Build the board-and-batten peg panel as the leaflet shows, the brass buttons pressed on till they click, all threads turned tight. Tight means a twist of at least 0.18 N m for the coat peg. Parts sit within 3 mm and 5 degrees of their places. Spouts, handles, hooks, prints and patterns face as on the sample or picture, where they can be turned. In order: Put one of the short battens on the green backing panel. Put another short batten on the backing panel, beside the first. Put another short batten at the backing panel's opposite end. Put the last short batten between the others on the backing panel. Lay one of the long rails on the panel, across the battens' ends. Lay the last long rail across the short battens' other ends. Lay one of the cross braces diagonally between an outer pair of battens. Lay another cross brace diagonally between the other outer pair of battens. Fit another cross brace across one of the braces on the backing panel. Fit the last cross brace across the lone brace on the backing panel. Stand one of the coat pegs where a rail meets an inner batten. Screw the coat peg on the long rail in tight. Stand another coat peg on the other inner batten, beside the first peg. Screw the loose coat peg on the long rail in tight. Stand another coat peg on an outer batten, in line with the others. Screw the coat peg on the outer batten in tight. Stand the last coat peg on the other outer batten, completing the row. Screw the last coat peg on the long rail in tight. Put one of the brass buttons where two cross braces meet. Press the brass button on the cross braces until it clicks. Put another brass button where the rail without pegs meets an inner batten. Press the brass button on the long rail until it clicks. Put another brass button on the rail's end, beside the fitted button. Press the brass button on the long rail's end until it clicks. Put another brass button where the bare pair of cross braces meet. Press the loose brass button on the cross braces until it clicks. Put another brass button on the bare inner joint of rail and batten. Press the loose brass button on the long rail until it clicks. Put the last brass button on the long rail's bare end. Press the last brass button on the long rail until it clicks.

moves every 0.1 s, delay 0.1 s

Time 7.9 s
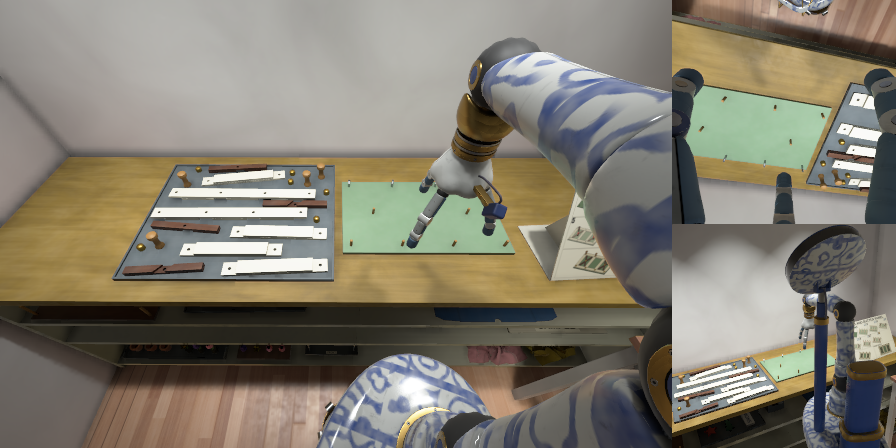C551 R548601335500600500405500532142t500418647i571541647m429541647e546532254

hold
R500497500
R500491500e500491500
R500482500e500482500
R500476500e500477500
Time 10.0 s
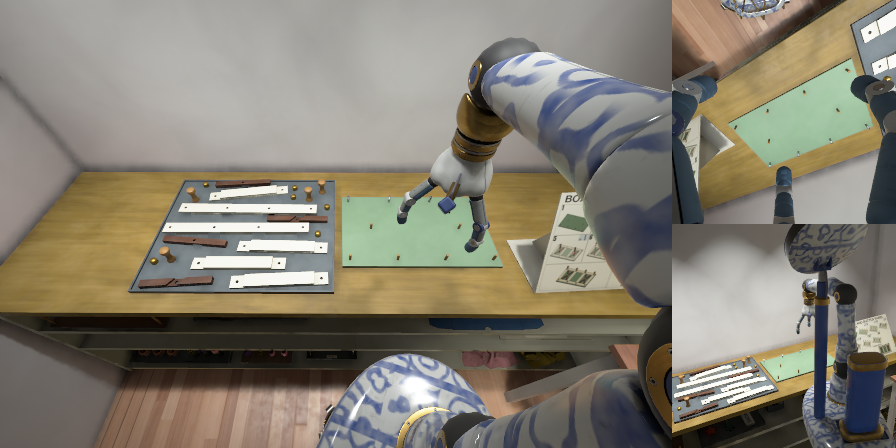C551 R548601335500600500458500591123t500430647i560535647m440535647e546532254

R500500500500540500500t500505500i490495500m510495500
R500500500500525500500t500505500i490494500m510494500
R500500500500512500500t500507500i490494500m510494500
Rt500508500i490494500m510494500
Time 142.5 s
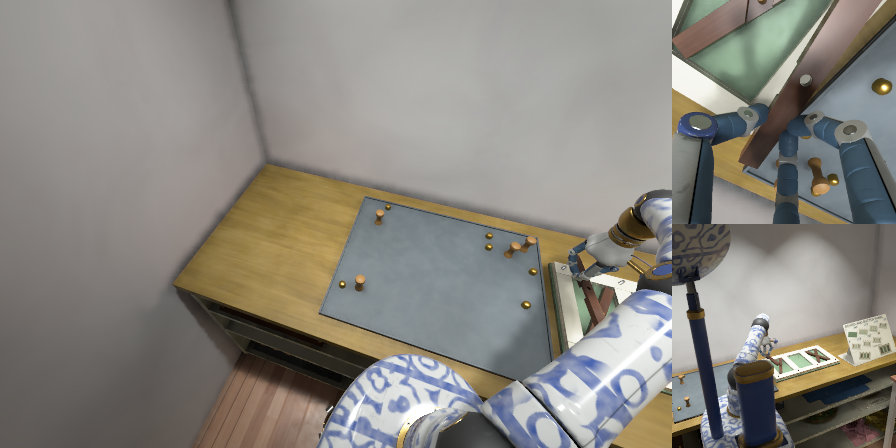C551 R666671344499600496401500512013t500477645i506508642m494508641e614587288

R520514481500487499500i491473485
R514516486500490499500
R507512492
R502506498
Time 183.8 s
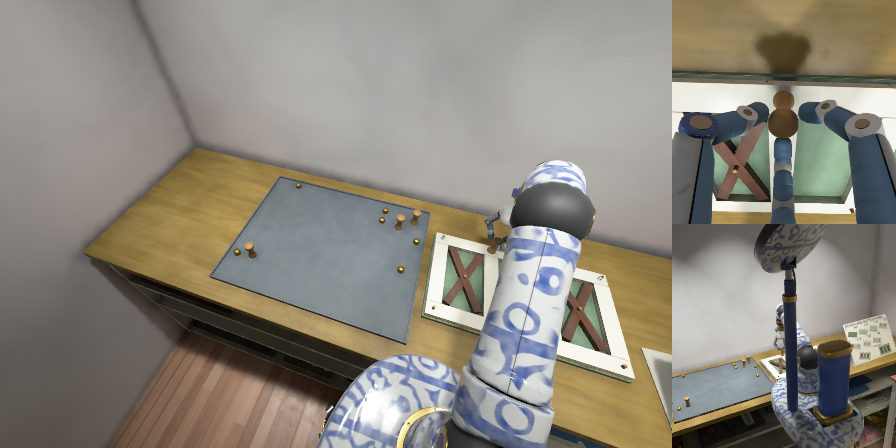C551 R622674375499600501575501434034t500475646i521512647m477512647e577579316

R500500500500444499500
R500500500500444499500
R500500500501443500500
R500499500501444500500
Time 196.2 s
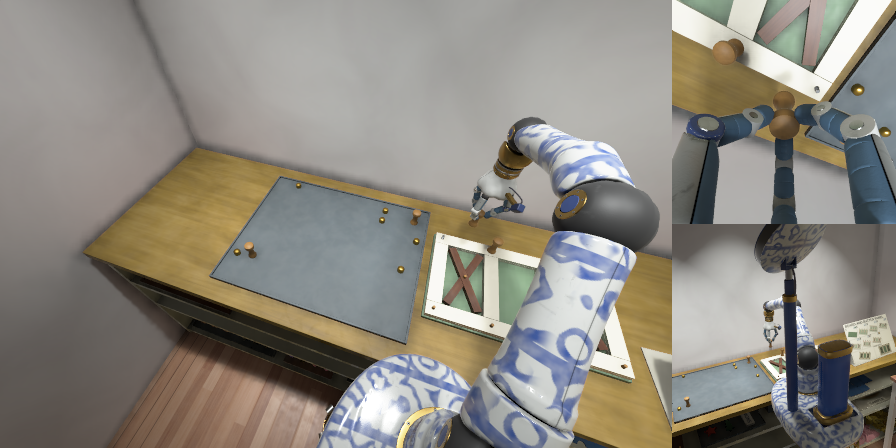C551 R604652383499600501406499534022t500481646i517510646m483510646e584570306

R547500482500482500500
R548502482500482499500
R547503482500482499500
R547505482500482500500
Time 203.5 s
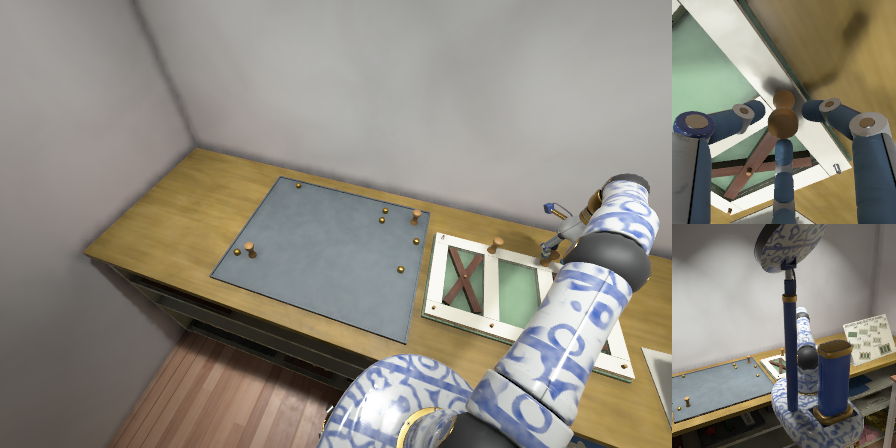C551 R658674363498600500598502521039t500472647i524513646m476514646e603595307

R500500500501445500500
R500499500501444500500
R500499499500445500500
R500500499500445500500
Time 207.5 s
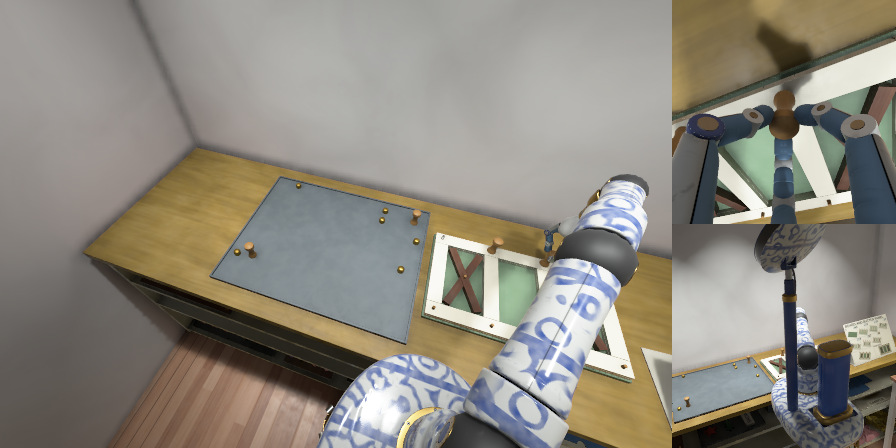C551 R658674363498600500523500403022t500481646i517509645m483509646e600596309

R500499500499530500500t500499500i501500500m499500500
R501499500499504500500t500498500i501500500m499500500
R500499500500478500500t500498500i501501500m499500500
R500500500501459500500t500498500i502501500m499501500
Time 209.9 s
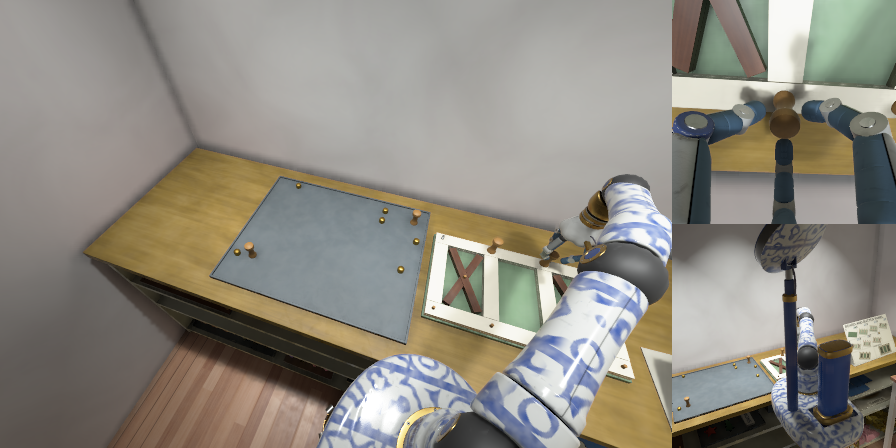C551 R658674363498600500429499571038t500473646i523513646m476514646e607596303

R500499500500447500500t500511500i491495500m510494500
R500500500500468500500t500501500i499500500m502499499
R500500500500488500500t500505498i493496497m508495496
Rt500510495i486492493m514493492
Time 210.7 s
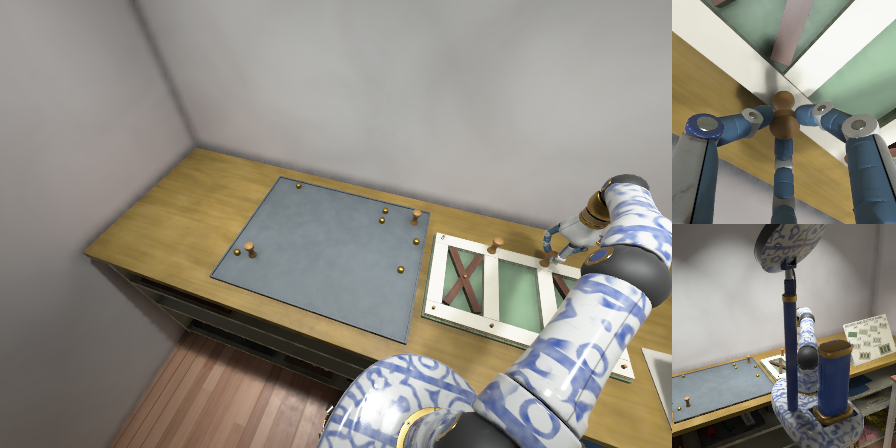C551 R658674363498600499401498514022t500481645i517510645m483509645e608597302

R500500500499555500500t500510496i486492493m514492493
R500499500499556500500t500512495i484492492m516491492
R500499500499557499500i483491491m516490491
R500500500499557499500
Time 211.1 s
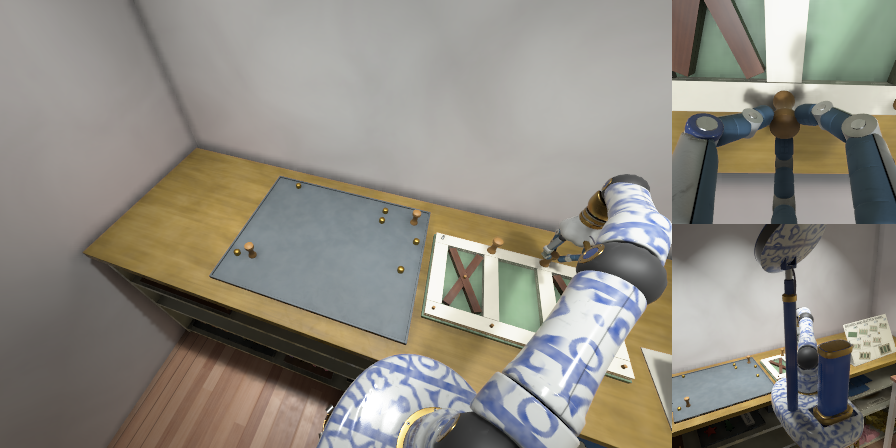C551 R658674363498600500440499580022t500481645i517509645m484509645e606597303

R500500500499556500500i482492491
R500500500500557500500
R500500500500556500500e499499500
R500500500499556500500
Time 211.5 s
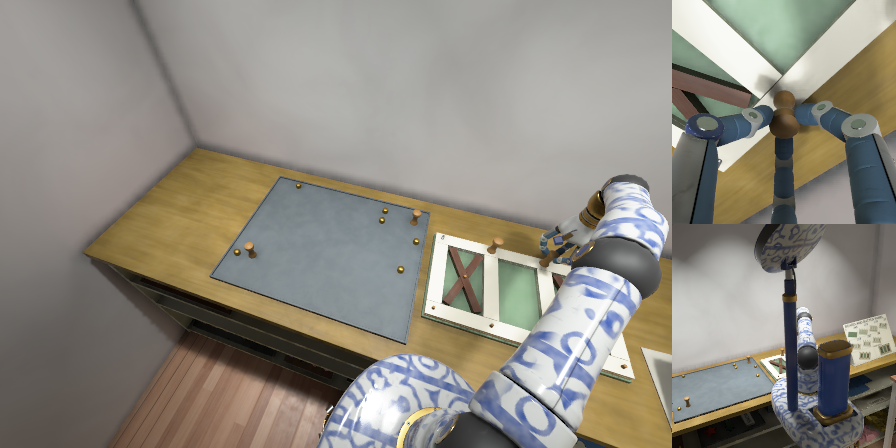C551 R658674363498600500519500598022t500481646i517509645m484509645e605596304

R500499500499556500500
R500499500499557499500
R500500500499557499500
R500500500499556500500
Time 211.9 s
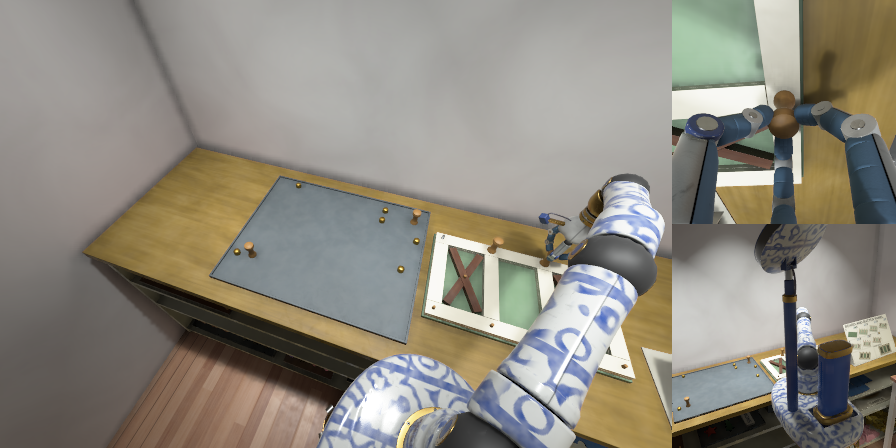C551 R658674363498600499586502552022t500481646i517509645m484509645e604595305

R500499500500556500500
R500499500500557499500
R500500500499557499500
R500499500499556500500
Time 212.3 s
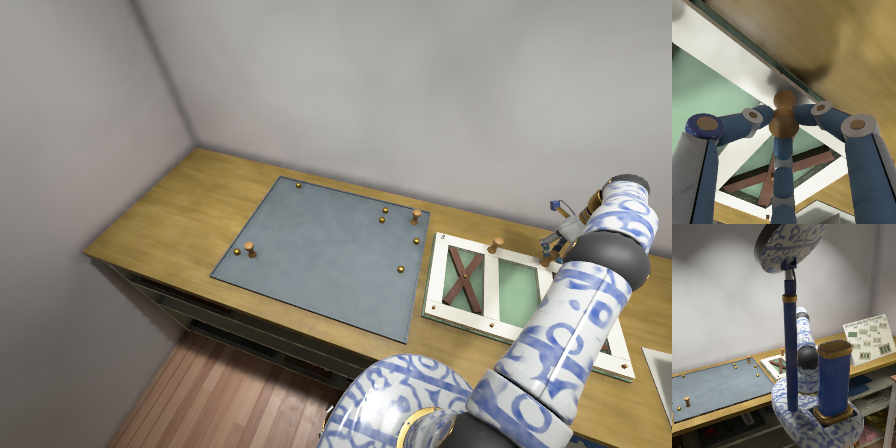C551 R658674363498600500596501471022t500481646i517509645m484509645e602595307

R500499500499556500500
R500500500499557500500
R500499500499557499500
R500499500499555499500t500510496i487495494m512493494
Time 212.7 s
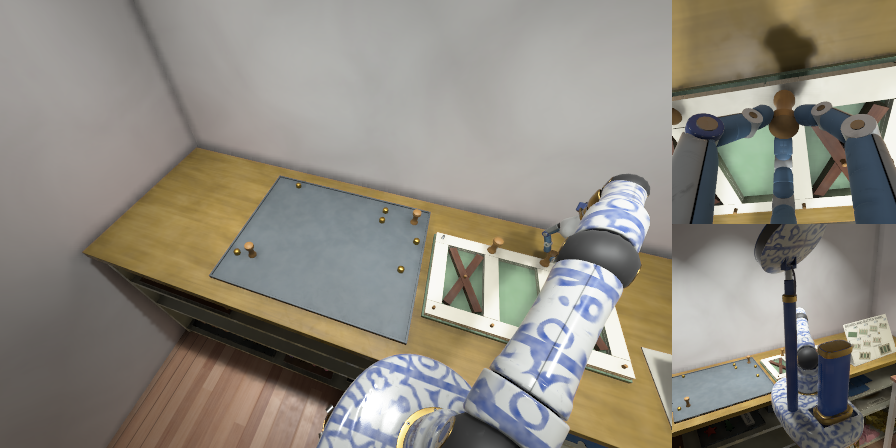C551 R658674363498600499552501415022t500481646i517509645m483509645e601596308

R500499500500545499500t500503498i495498498m504497498
R500499500500530500500t500499500i501500500m499500500
R500500500500504500500t500498500i501500500m499500500
R500500500500478500500t500498500i501501500m499501500
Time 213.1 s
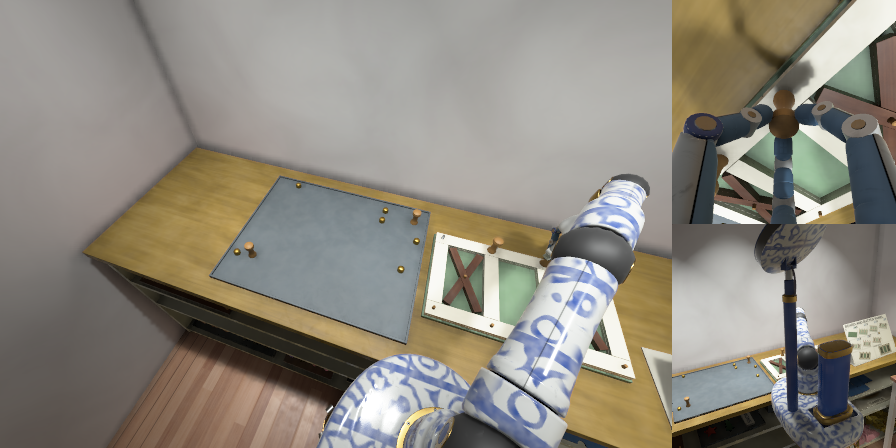C551 R658674363498600500489500401025t500480646i518510646m482510646e599596310

R500500500500459500500t500498500i502501500m499501500
R500500500500449500500t500496500i504502500m496503500
R500500500501444501500t500496500i505503500m495504499
R500499500501444501500t500496500m496503500
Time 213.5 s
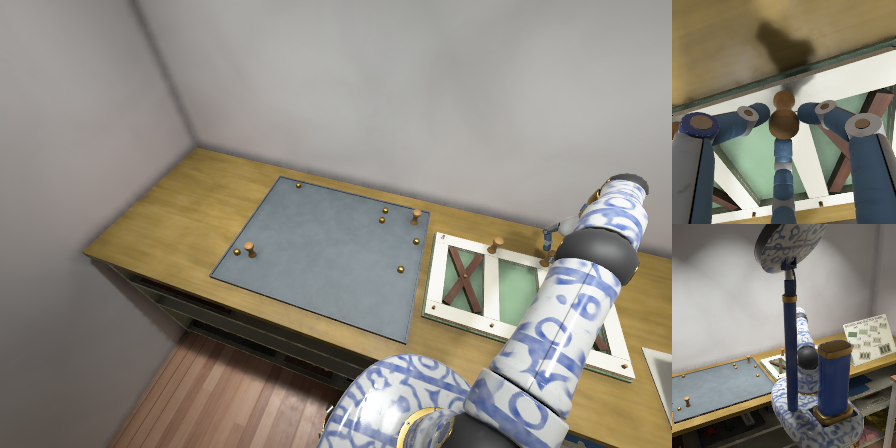C551 R658674363499600499549500413031t500476646i520512646m479511646e600596309

R501500499501444500500t500497501i502501501
R500500500501444500500
R500500500500444501500i501500501
R500500500500444501500
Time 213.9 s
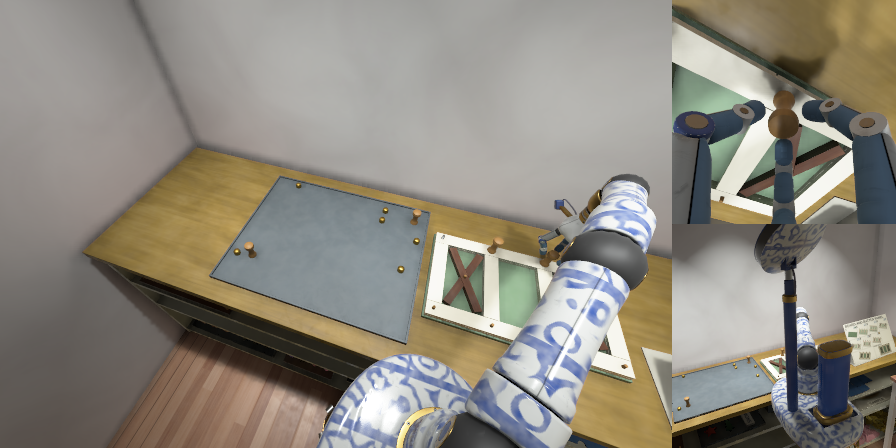C551 R658674363498600500597502477039t500472647i523513647m476513646e602595307

R500500500501444500500
R500499499501443500500
R500500499501445501500
R500500500501445501500
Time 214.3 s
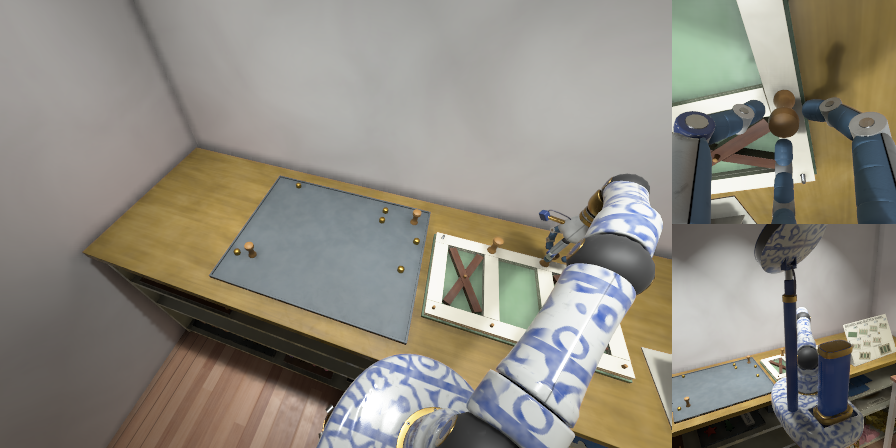C551 R658674363499600500588501548039t500472647i524513647m476514646e603595306

R500500500501443500500
R500500499500443500500
R500500500500445500500
R500500500501444500500
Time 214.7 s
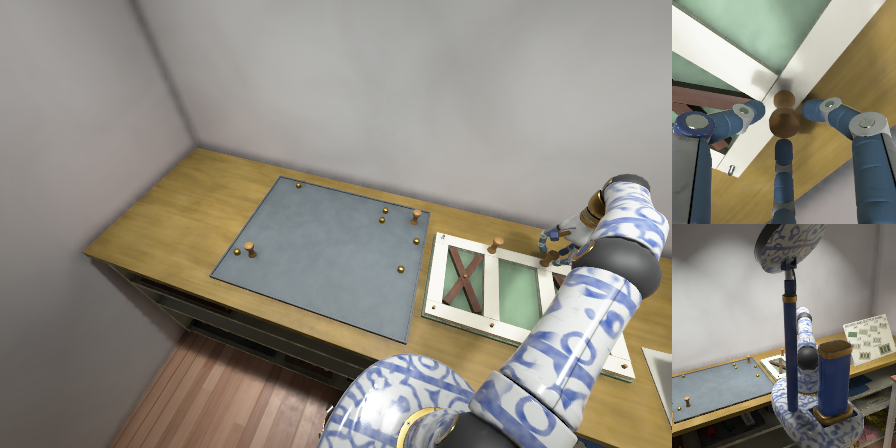C551 R658674363498600500525501597039t500472647i524513647m476514646e605596304

R500499500501444500500
R500499500501444500500
R500500500500444500500
R500500499500444500500t500503500i497499500m502499501
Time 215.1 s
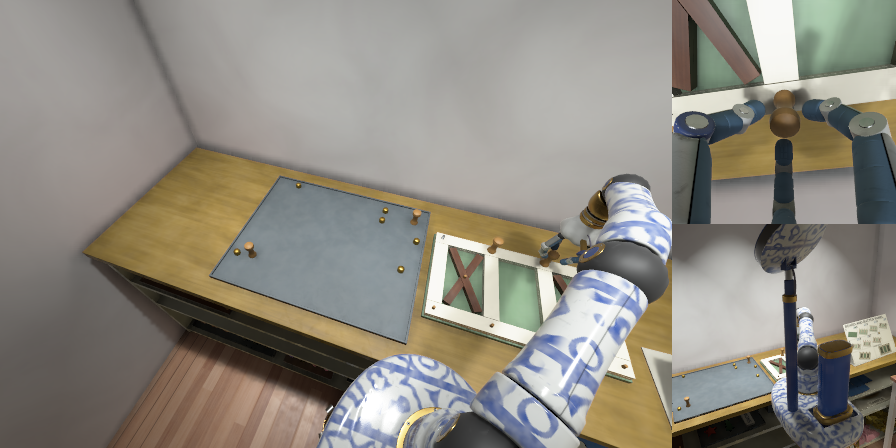C551 R658674363498600500437499578039t500472647i524513647m476514646e606596303

R499500500501444501500t500509500i492496500m506497501
R499500500501448501500t500512500i490495500m510494500
R500500500501468500500t500504499i495497498m504498498
R500500500500488500500t500507496i490494495m510495495
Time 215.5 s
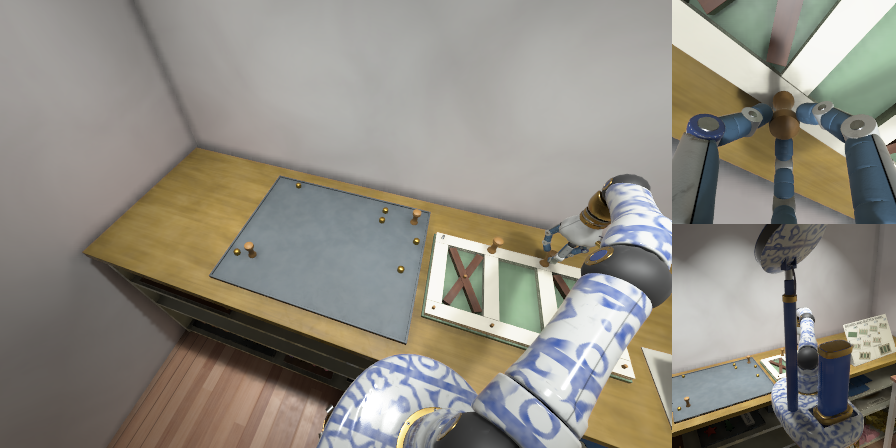C551 R658674363498600500401498512025t500480647i517511647m481510647e608597302

Rt500512494i485490491m516492491
Rt500515493i482489490m519490490
R500499500500504500500t500510496i486491493m514493494
R500499500500523499500t500509496i488492494m512494495
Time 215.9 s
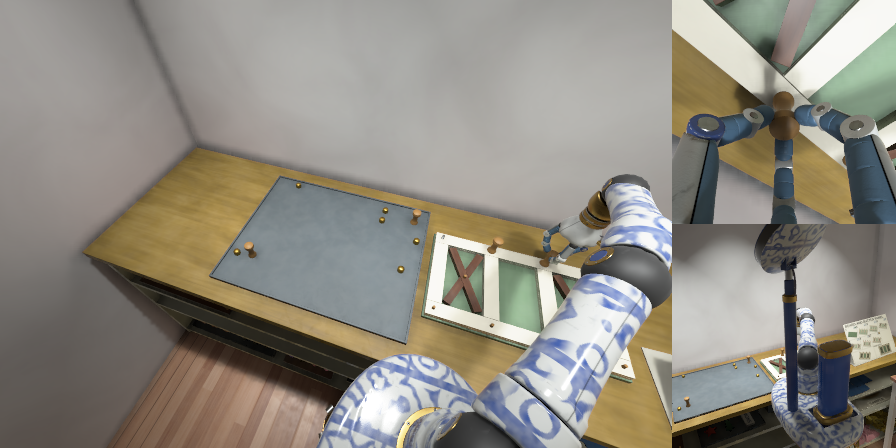C551 R658674363498600499400498508022t500481646i516510646m483510646e608597302

R500499500500544499500
R500499500499555500500i486492493m512492494
R500499500499557500500t500511495i484492492m513491493
R500499500499556500500t500513494i482491490m515490491
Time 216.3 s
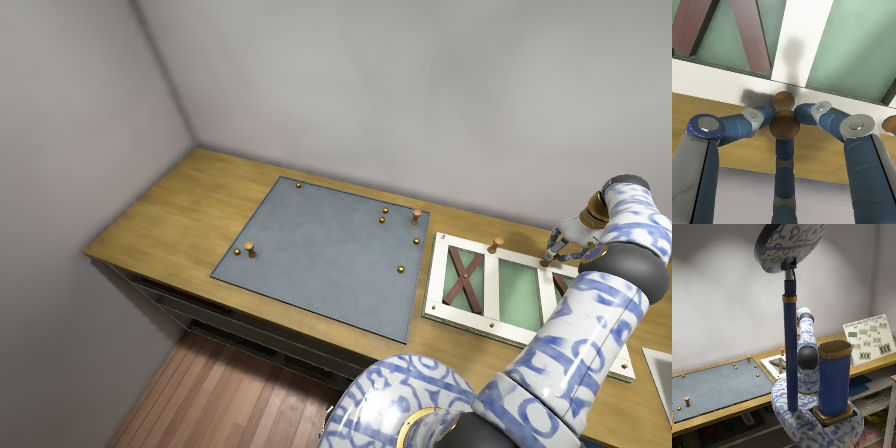C551 R658674363498600499424499565022t500481646i517509646m483510646e607596302

R500499500499557499500t500514493i481490489m516489491
R500499500499557499500e500499501
R500499500500557500500m515490491
R501499500500556500500
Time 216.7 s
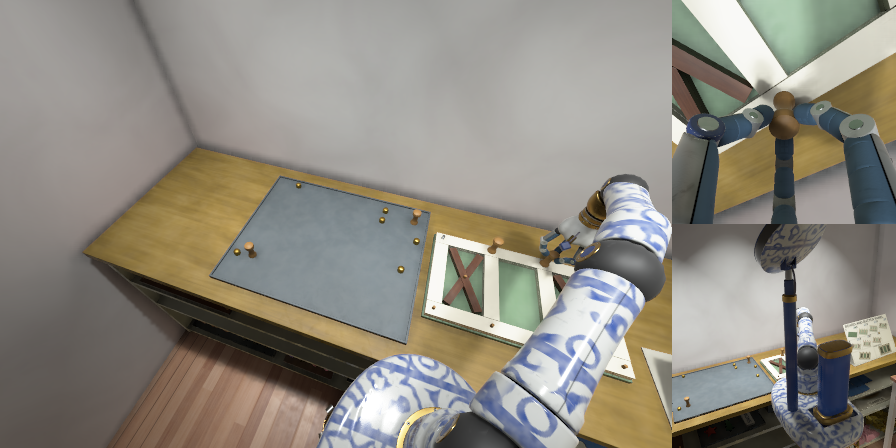C551 R658674363498600499498501600022t500481646i517509646m484510646e606596303

R500499500499556500500
R500499500499556500500
R500499500499556499500
R500499500499557499500
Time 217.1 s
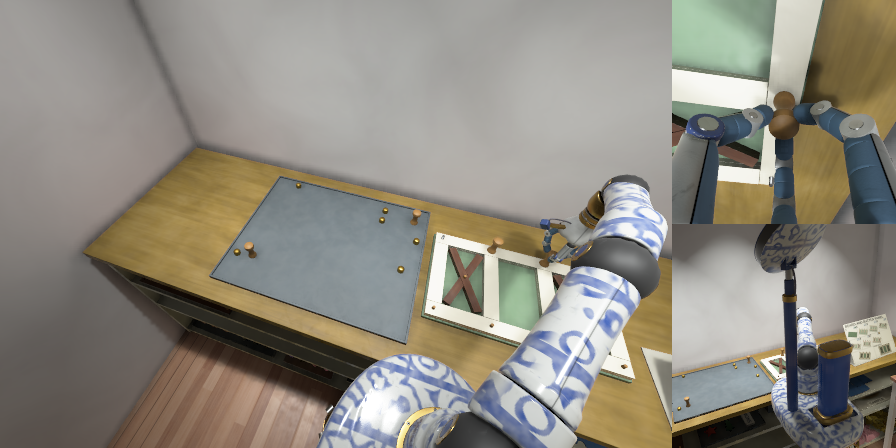C551 R658674363498600500573502569022t500481646i517508646m484510646e605596305

R500499500499557500500
R501499500500556500500
R500499500499556499500i482492490m515490492
R500499500499557499500
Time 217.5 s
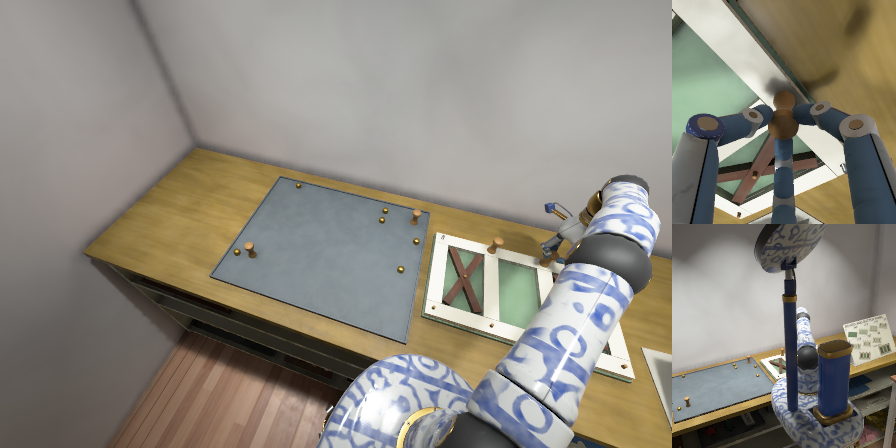C551 R658674363498600500600502492022t500481646i517508646m483509646e603596306

R500499500499557500500
R500499500500556500500
R500499500500556500500
R500499500499557499500
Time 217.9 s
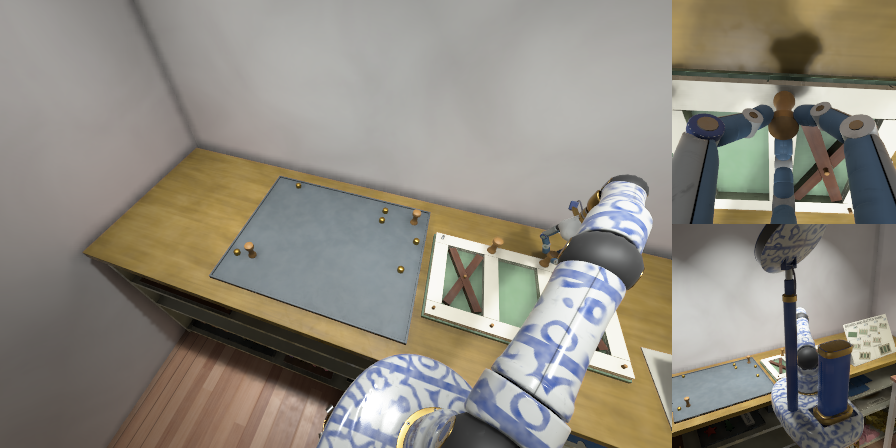C551 R658674363498600500561501421022t500481646i516509646m483509646e601596308

R500499500499555499500t500511495i487493493m512492493
R500498500499545500500t500504498i495497498m504497498
R500498500500530500500t500499500i501500500m499500500
R500499500500504500500t500499500m499500500
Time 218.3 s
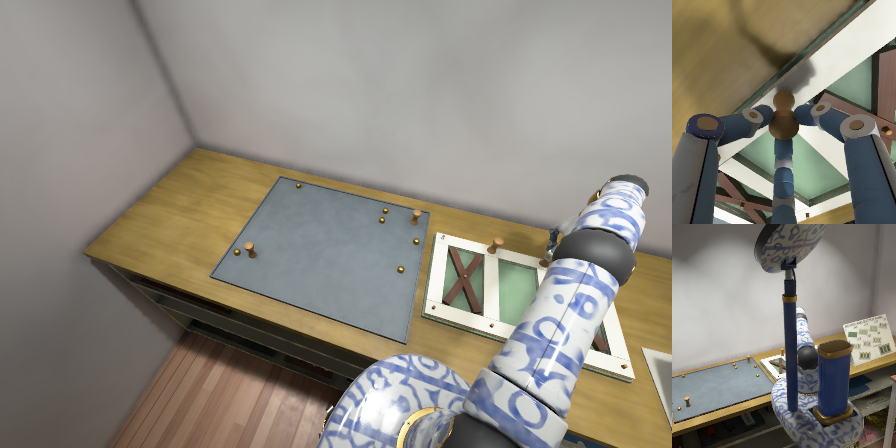C551 R658674363498600499494499400023t500480646i517509646m482510646e600597309

R500499500500478500500t500498500i501501500m499500500
R500500500500459500500t500497500i502501500m498501500
R500500500501449500500t500494500i505503500m496503500
R500500499501444501500i506503500m495504500
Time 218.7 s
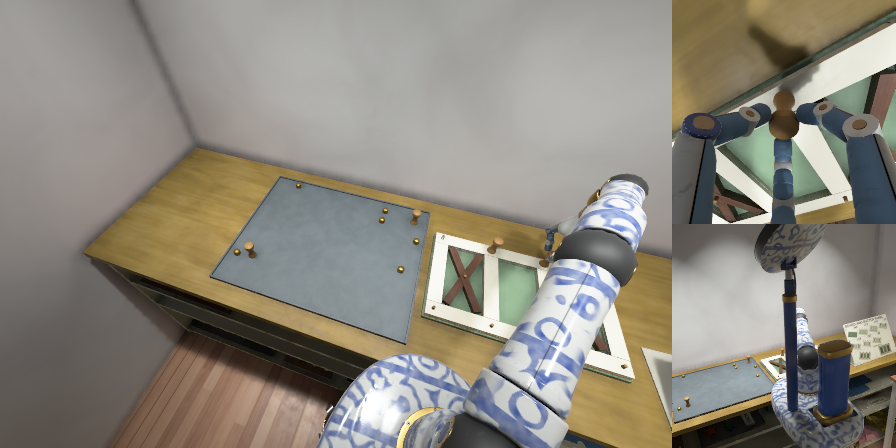C551 R658674363498600499520500402028t500478646i518511646m480510647e600597309

R500500499501444501500i504502500m497503500
R500500500501444500500i502501500m499501500
R500499500501444500500t500499500
R500500499500444500500
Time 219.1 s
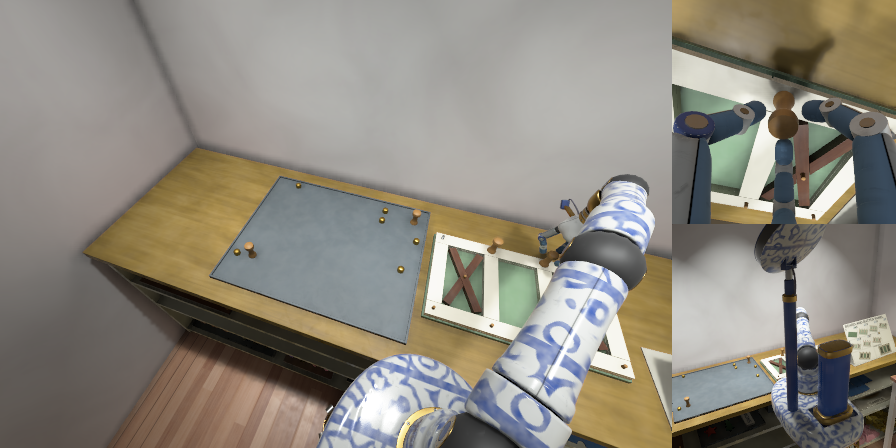C551 R658674363498600500591501458038t500473646i523513646m476514647e602596307

R500500500500444500500
R500500500501445501500
R500500499501444501500
R500500499501444500500
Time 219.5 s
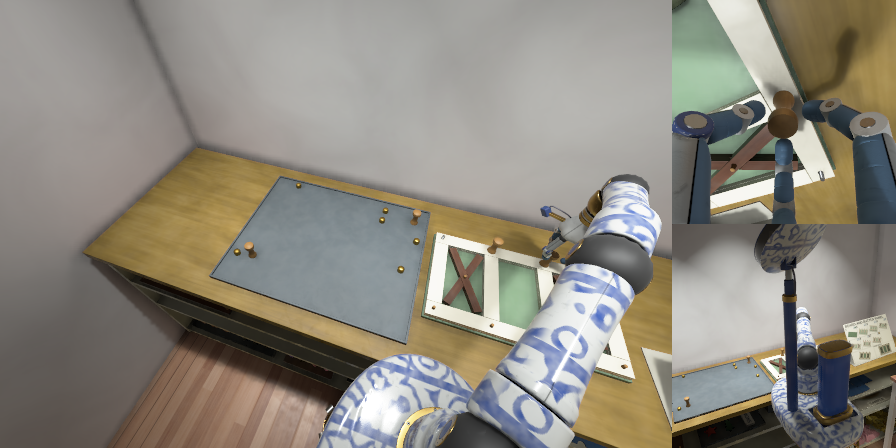C551 R658674363498600500593502537038t500473646i524513646m476514647e603596306

R500500500501444500500
R500500500500444500500
R500500500500444500500
R499499500501444501500
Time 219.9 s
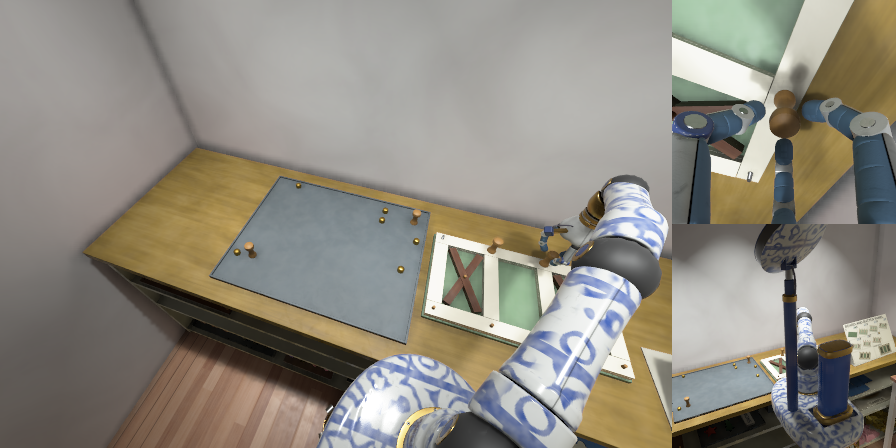C551 R658674363498600500535501594038t500473646i524513646m476514647e605596304

R500499500501444501500
R500500500501444500500
R499500500501444500500
R500500500500444500500
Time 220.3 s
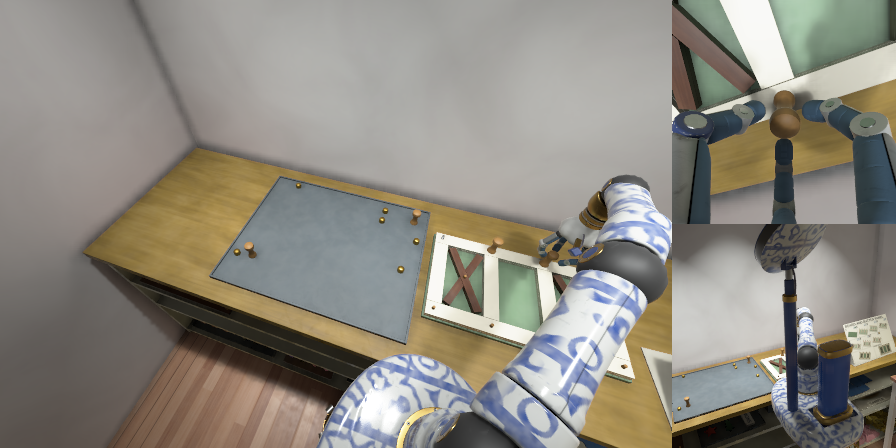C551 R658674363498600500455499589038t500473646i524513646m476514647e606596303

R501500500500443500500t500502500i498499500m502499500
R500500500501444500500t500507500i493496500m507496500
R500499500501448500500t500511500i490495500m510494500
R500499499500467500500t500501500i499499499m502499499
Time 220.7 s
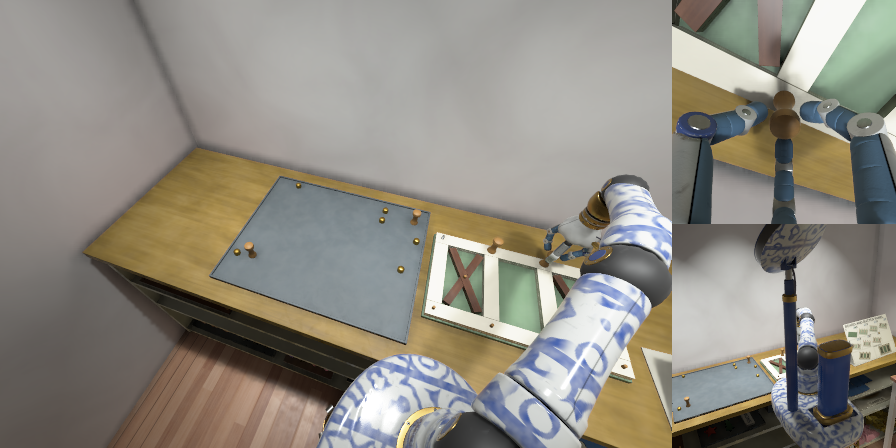C551 R658674363498600500404498527030t500477646i520511646m480512647e608597302

R500500500500488500500t500504498i493496497m507496496
Rt500508495i488492492m514493492
Ri487492493
R500499500500504500500t500507497i489494494m512494494
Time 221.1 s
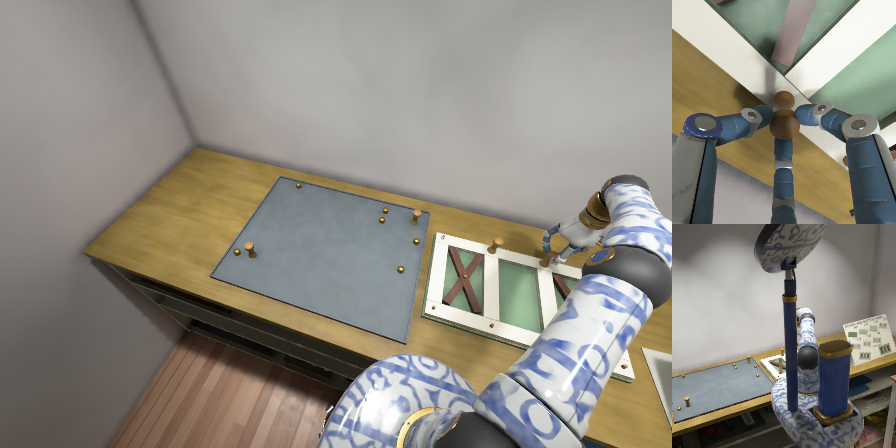C551 R658674363498600500400498508023t500481645i517510645m483509645e608597301

R500499500500523500500i489494495
R500499500499544500500
R500499500499554500500i488494494m512493494
R500499500499556499500t500509496i486493493m514492493
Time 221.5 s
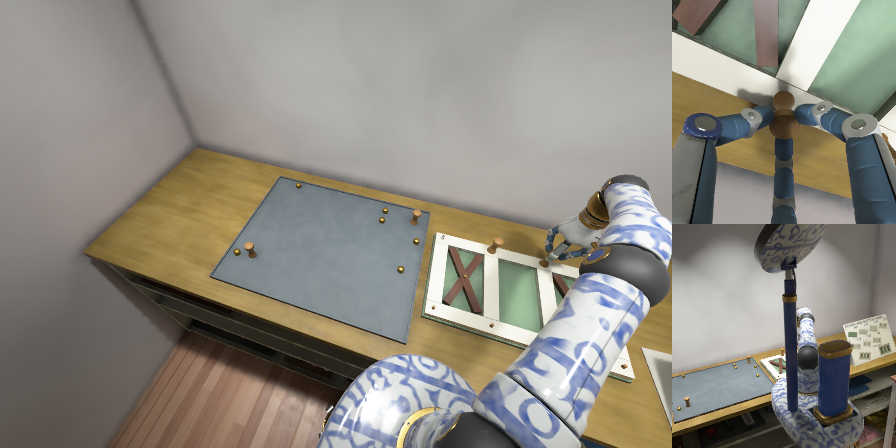C551 R658674363498600499413499549023t500481645i517509645m483510645e607597302

R500499499499557499500t500510496i483493492m515491492
R500499499499557500500t500511495i482492491m516490491
R500499500500557500500
R500499500499557499500
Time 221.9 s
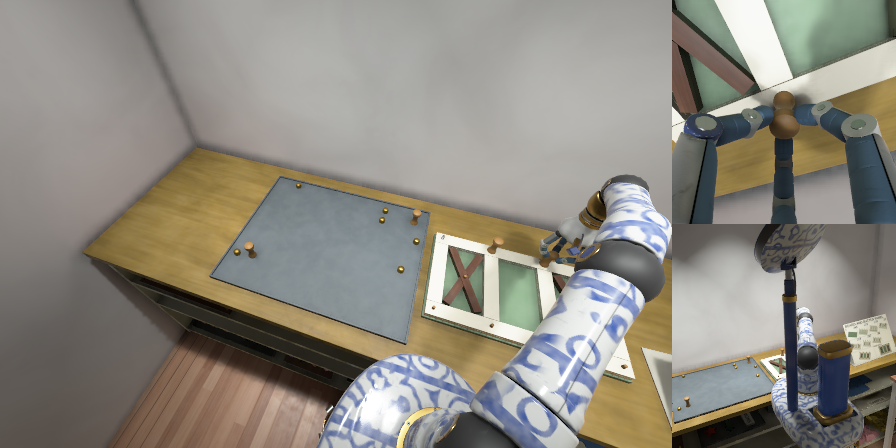C551 R658674363498600499478500597022t500481645i517509645m484509645e606596303

R500499500499556500500i483493491
R500499500500556500500
R500499500499557499500
R500499500499557499500
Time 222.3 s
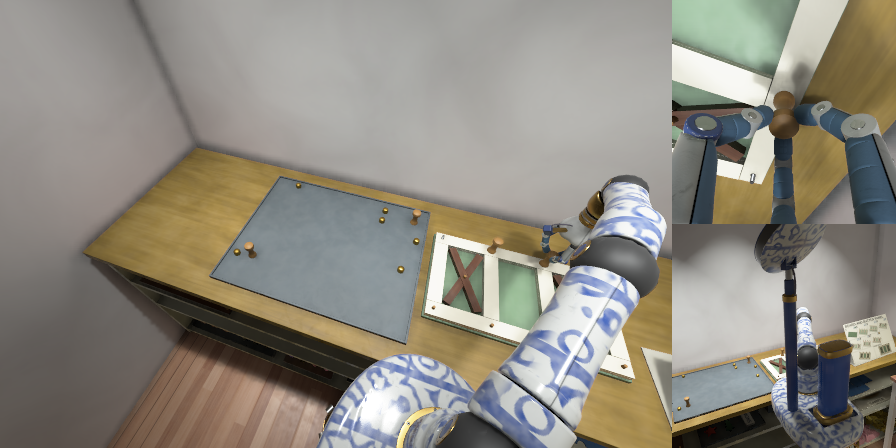C551 R658674363498600500557501582022t500481645i517509645m484509645e604596305

R500499500499556500500
R500499500500556500500
R500499500499557499500
R500499500499557499500
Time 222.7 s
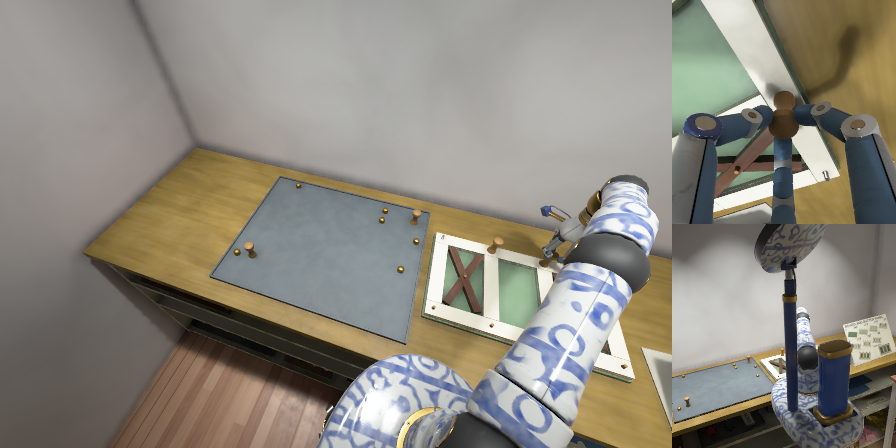C551 R658675363498600500599502513022t500481645i517509645m483509645e603596307

R500499500499557500500
R500499500500557500500
R500499500500557499500
R500499500499556499500
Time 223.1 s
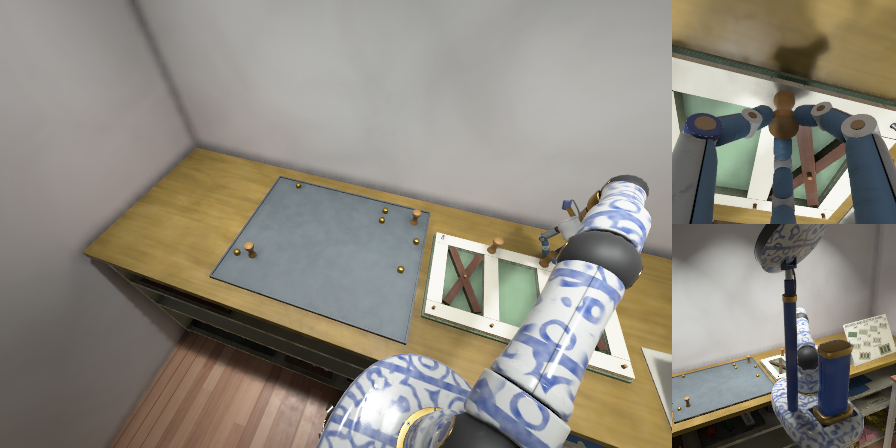C551 R658675363498600500582502443022t500481645i516509645m483508645e601596308

R500499500499556500500
R500499500499554500500t500508496i488495494m513493493
R500499500499545500500t500503499i496498498m505498498
R500499500500531500500t500499500i501500500m499500500
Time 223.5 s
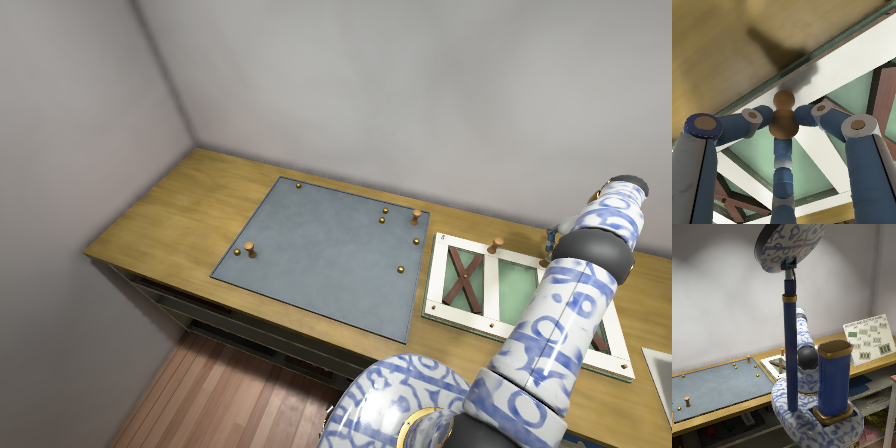C551 R658675363498600499506500400022t500481645i516509645m483509645e600597310

R500499500500504500500i501500500m499500500
R500499500500478500500t500498500i501501500m499500500
R500500500500459500500t500498500i501501500m498501500
R500500499501448500500t500497500i503502500m497502500
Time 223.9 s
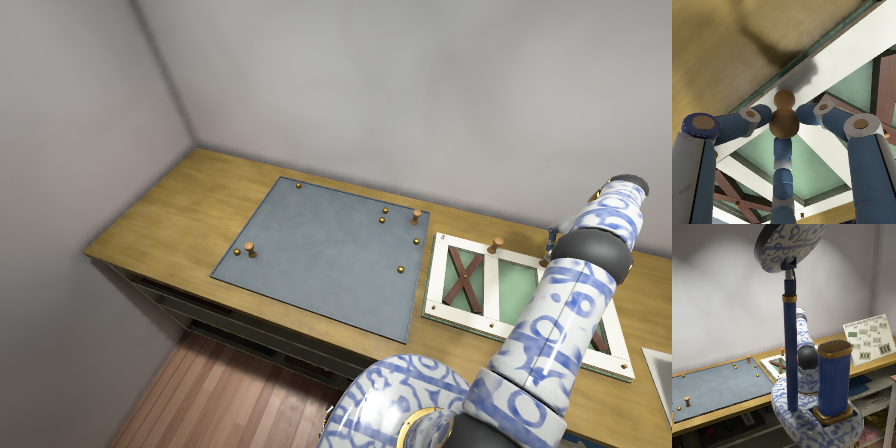C551 R658674363498600499511500401027t500479645i519511645m481510646e600597310

R500500500501444500500i502501500
R500500500501444500500t500498500i503501500m498502500
R500500500501444500500t500497501i502501501m498502500
R500499499501444501500t500497501i502502501
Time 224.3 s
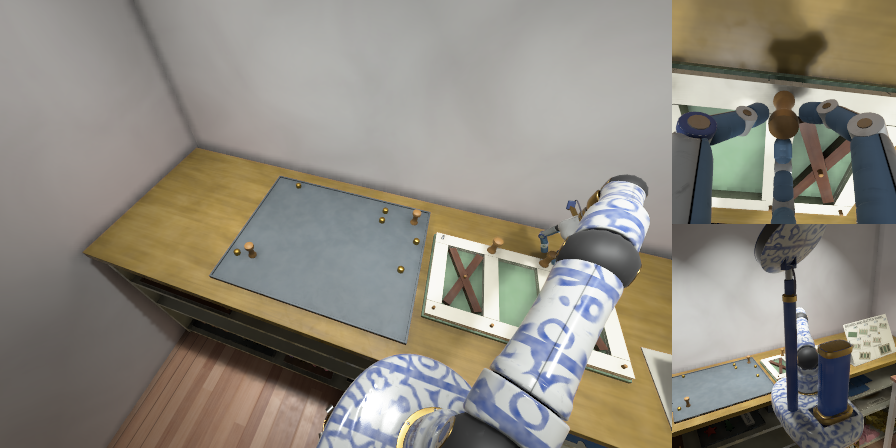C551 R658675363498600500574501432032t500476645i521512645m478511646e601596308

R500499500500443501500t500497501i502502501
R500500500500443500500
R500501500501443500500m499501500
R500500500501444501500e506501493
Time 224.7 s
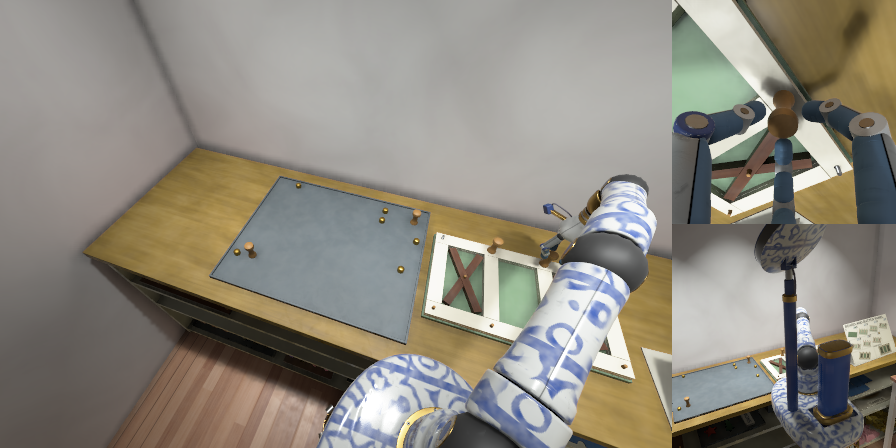C551 R658674363498600499598502519037t500473646i523514646m477513646e602596307

R500500500501444501500
R500500499501444500500
R500499499500444500500
R500499500500444500500
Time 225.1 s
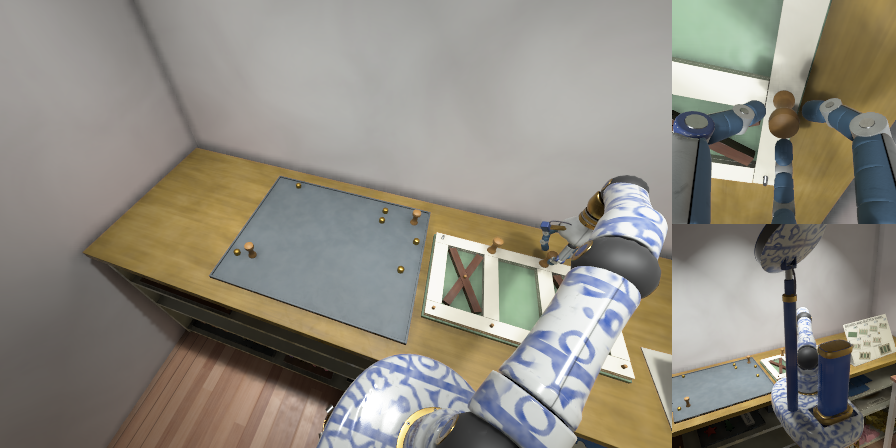C551 R658674363498600500551501586038t500473646i523514647m476514646e605595305

R500500500501444500500
R500500499501444501500
R500500500501444500500
R500501501501444500500
